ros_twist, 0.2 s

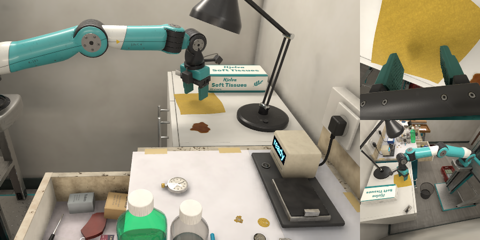R 890 16 845, 11 9 -99, 65 -76 0, 60. Camera 759 -980 1318, 7 86 -51, 100 -6 3

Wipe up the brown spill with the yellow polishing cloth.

twist: {linear: {x: -0.001, y: -0.001, z: -0.094}, angular: {x: 0.00, y: 0.00, z: 0.00}}
gripper: {position: 0.060}
